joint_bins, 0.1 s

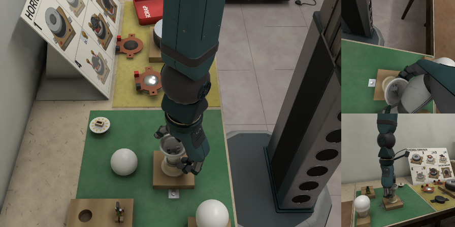R joints -50 82 93 5 -95, 342 283 91, 49 -35 -80, -65 46 -60, 63, tips 15 8 125, 21 86 126, 4 86 126. Torso joints 963. Camera 347 722 736, 0 -64 -77, -100 0 0

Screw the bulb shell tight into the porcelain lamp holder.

128 128 131 125 100 167 128 128 128 128 128 128 128 128 128 128
